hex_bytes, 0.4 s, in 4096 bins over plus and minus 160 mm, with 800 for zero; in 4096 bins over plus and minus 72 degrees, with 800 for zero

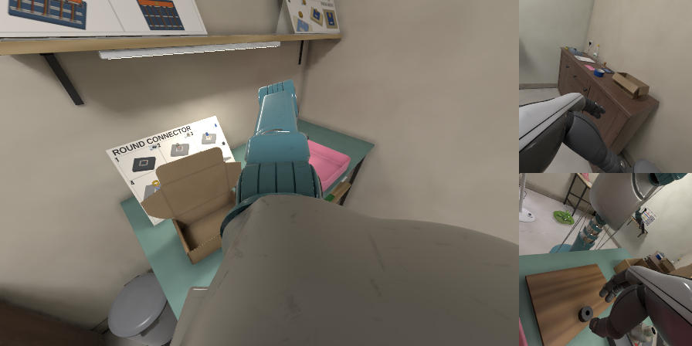R 86 490 577, -1 100 0, -41 0 -91, 39, tips 14 20 124, 24 74 126, 6 74 125. L -350 418 -253, -31 52 79, 90 -11 43, 96, tips 15 12 123, 21 -106 124, 4 -106 125. Base. Head -86 39. Camera 563, 0 63 77, 100 0 0

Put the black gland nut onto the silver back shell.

8107F683D800800800967800800800800800800800800800800800800800800800000800800800800800800800800800800800800800800
